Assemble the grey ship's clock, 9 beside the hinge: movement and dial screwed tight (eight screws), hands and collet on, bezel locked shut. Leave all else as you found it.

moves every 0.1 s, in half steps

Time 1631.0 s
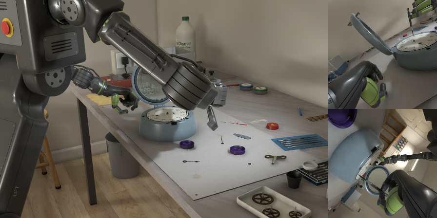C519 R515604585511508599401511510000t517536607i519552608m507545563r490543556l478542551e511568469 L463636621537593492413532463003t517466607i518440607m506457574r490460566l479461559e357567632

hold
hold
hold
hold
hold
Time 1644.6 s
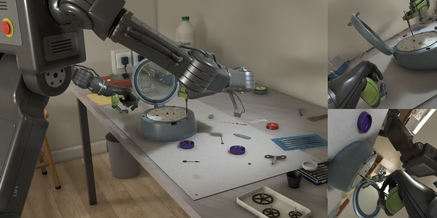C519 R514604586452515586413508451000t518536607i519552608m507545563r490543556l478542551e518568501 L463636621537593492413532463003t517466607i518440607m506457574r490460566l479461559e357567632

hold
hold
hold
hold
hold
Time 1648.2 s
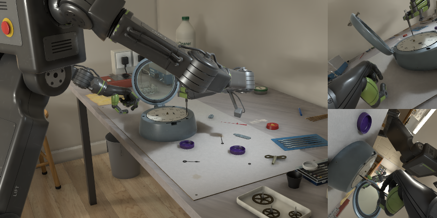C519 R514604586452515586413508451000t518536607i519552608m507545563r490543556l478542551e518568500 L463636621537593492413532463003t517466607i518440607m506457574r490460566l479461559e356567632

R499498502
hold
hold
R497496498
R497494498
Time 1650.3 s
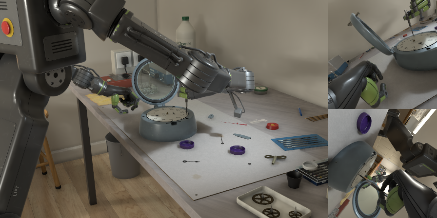C519 R514604586452515586413508451000t518536607i519552608m507545563r490543556l478542551e518568500 L463636621537593492413532463003t517466607i518440607m506457574r490460566l479461559e356567632

R497498501
R499498502
hold
hold
R499498502
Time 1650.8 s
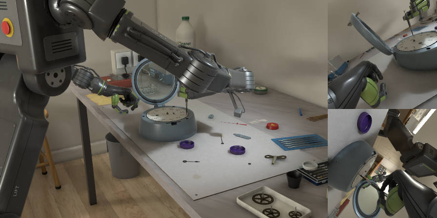C519 R514604586452515586413508451000t518536607i519552608m507545563r490543556l478542551e518568501 L463636621537593492413532463003t517466607i518440607m506457574r490460566l479461559e356567632

hold
R498498499
R497496498
R497494498
R498494496
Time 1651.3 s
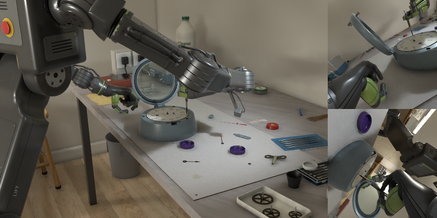C519 R514604586452515586413508451000t518536607i519552608m507545563r490543556l478542551e518568501 L463636621537593492413532463003t517466607i518440607m506457574r490460566l479461559e357567632

R496496495
hold
R495498497
R497498498
hold
hold
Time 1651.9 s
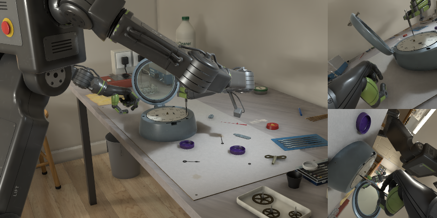C519 R514604585452515586413508451000t518536607i519552608m507545563r490543556l478542551e518568500 L463636621537593492413532463003t517466607i518440607m506457574r490460566l479461559e356567632

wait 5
R499498502
hold
hold
hold
R497500498
hold
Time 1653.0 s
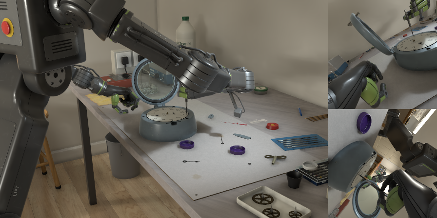C519 R514604586452515586413508451000t518536607i519552608m507545563r490543556l478542551e518568500 L463636621537593492413532463003t517466607i518440607m506457574r490460566l479461559e356567632

hold
hold
hold
hold
hold
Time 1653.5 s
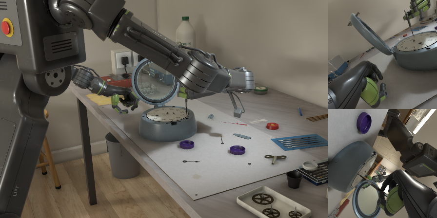C519 R514604586452515586413508451000t518536607i519552608m507545563r490543556l478542551e518568500 L463636621537593492413532463003t517466607i518440607m506457574r490460566l479461559e356567632

hold
hold
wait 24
R499498502
hold
R499498502
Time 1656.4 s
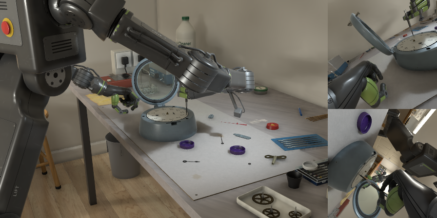C519 R514604586452515586413508451000t518536607i519552608m507545563r490543556l478542551e518568500 L463636621537593492413532463003t517466607i518440607m506457574r490460566l479461559e357567632

hold
hold
hold
hold
hold
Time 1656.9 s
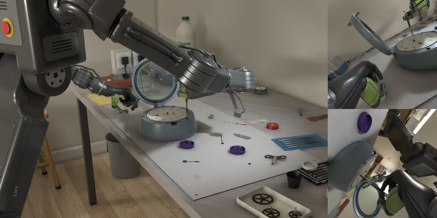C519 R514604586452515586413508451000t518536607i519552608m507545563r490543556l478542551e518568501 L463636621537593492413532463003t517466607i518440607m506457574r490460566l479461559e357567632

hold
hold
hold
hold
hold
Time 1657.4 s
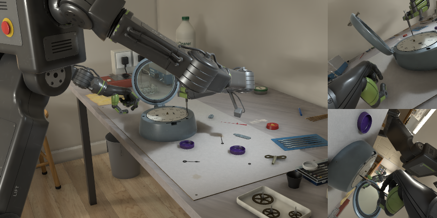C519 R514604586452515586413508451000t518536607i519552608m507545563r490543556l478542551e518568501 L463636621537593492413532463003t517466607i518440607m506457574r490460566l479461559e356567632

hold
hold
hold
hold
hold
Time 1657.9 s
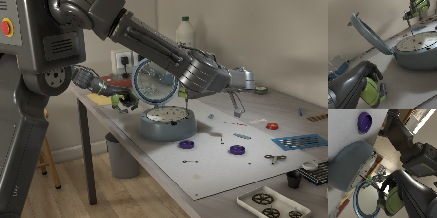C519 R514604586452515586413508451000t518536607i519552608m507545563r490543556l478542551e518568501 L463636621537593492413532463003t517466607i518440607m506457574r490460566l479461559e356567632

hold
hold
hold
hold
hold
R498496499
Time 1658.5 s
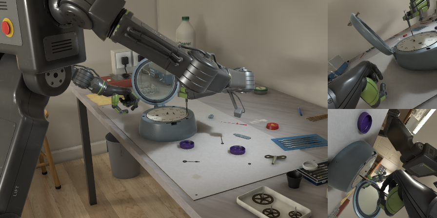C519 R514604586452515586413508451000t518536607i519552608m507545563r490543556l478542551e518568501 L463636621537593492413532463003t517466607i518440607m506457574r490460566l479461559e356567632

R498494499
R497494498
R495496497
hold
R497498498
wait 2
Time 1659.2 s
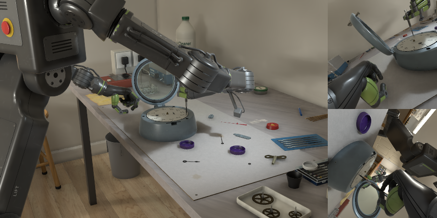C519 R514604586452515586413508451000t518536607i519552608m507545563r490543556l478542551e518568500 L463636621537593492413532463003t517466607i518440607m506457574r490460566l479461559e356567632

hold
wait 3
R504488491 L478488486496502514500
R509480482 L458480472489502527500
R513478480 L452476468488502533500
R513478480 L450478464488502535500e528424538
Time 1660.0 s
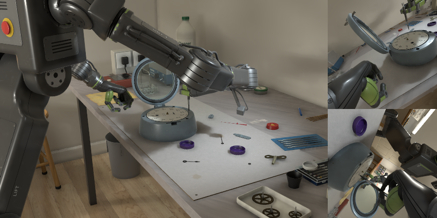C519 R516601582452515586413508451000t518536607i519552608m507545563r490543556l478542551e519566497 L455632615519597485408512463003t517466607i518440607m506457574r490460566l479461559e358557638

R513482480 L448478466487504537500
R512488482 L452478463487504537500
R512494482 L463474451489506534500
R512496482 L476468438492512531500
R511498481 L502464425496518521500
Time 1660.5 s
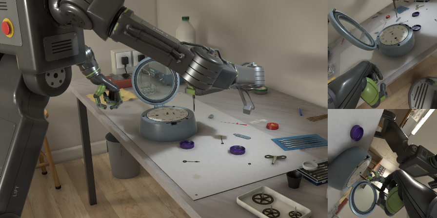C519 R520599577452515586413508451000t518536607i519552608m507545563r490543556l478542551e520564494 L444626602488596476407481470003t517466607i518440607m506457574r490460566l479461559e368541644

R513498480 L529462416499522512500e589474497
R513498480 L546464413502524504500e597484488
R512498482 L554466416504524498500e594490481
R512498482 L555466417505524496500
R509496482 L551466423505522496500
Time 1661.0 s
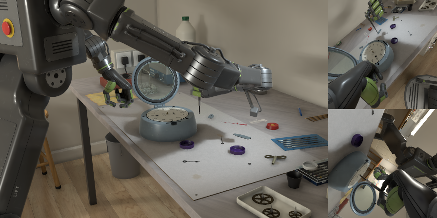C519 R525599572452515586413508451000t518536607i519552608m507545563r490543556l478542551e521563493 L458617579482597483403480490003t517466607i518440607m506457574r490460566l479461559e393537640

R505496489 L529478452502514497500
L506492484
hold
R493496503
hold
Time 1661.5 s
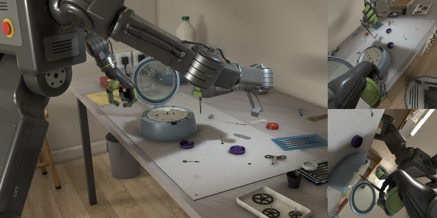C519 R525599572452515586413508450000t518536607i519552608m507545563r490543556l478542551e521563493 L460615575482597484402481494003t517466607i518440607m506457574r490460566l479461559e398537638

L499498497i500499501
Lt512494502i499492505m500501504r500500501
Lt534479499i496462511m499491530r500500517l500501506
Lt544463489i502436501m497449551r496473548l496493530
Lt533451475i507433484m498404530r493421545l487458543
